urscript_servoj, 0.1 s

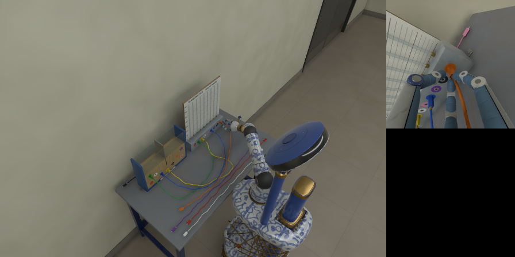R joints 37 68 -19 76 -57 -62 -137, 667 -406 72, 95 2 -30, -30 -1 -95, 13, tips 0 -19 147, 10 8 148, -9 7 147. Torso joints 567. Base. Camera -268 986 1768, 47 -50 -72, -75 -66 -3
servoj([0.6401, 1.1874, -0.3315, 1.3197, -0.9921, -1.0811, -2.3963])
rq_move(232)
set_thumb([0.000, -0.019, 0.147])
set_index([0.010, 0.008, 0.148])
set_middle([-0.009, 0.007, 0.147])
set_torso([0.567])
set_base([0.000, 0.000, 0.0000])

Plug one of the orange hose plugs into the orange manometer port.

servoj([0.6494, 1.1075, -0.3529, 1.4402, -1.0151, -1.1365, -2.4309])
rq_move(198)
set_thumb([0.000, -0.021, 0.147])
set_index([0.023, 0.012, 0.145])
set_middle([-0.023, 0.012, 0.144])
set_base([0.000, 0.000, -0.0002])
